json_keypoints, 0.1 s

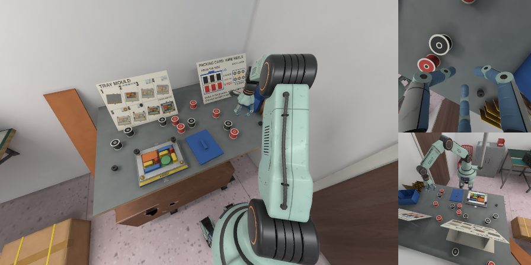R 490 -328 931, -1 1 -100, 12 -99 -1, 39, tips 0 -28 146, 24 14 146, -24 14 146. Base. Head -25 52. Camera 41 178 1521, 56 -26 -79, -42 -91 0
{"arm": {"points": [491.7, -329.4, 1051.2, 486.8, -298.5, 931.6, 494.1, -357.4, 930.8], "thumb": [0.0, -27.9, 146.4], "index": [24.0, 13.9, 146.2], "middle": [-23.7, 13.8, 146.4]}, "base": [0.0, 0.0, 0.000], "head": [-0.435, 0.907]}

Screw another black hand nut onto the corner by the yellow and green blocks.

{"arm": {"points": [471.5, -382.9, 1037.7, 470.1, -352.8, 917.7, 471.7, -412.7, 917.7], "thumb": [0.0, -27.8, 146.4], "index": [24.3, 14.1, 146.3], "middle": [-24.3, 14.2, 146.5]}, "base": [0.0, 0.1, 0.000], "head": [-0.436, 0.905]}
